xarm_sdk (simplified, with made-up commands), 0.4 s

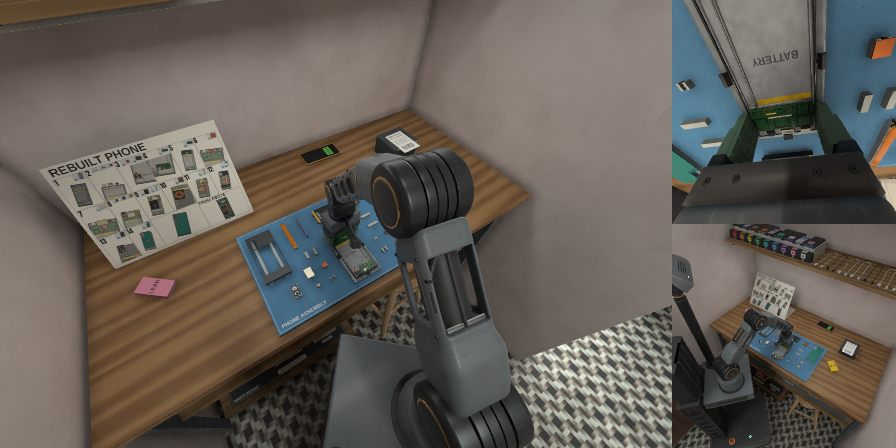R 473 242 35, 0 0 -100, -65 76 0, 72. Base. Head 10 53. Camera 13 179 696, 60 10 -80, 17 -99 0
arm.set_servo_cartesian([473.2, 242.0, 35.0, -179.8, 0.1, -139.4])
arm.set_gripper_position(653)
base.move(0.0, 0.0, 0.0)
head.move(9.6, 52.7)

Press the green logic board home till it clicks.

arm.set_servo_cartesian([470.7, 239.7, 40.6, -179.8, 0.2, -139.4])
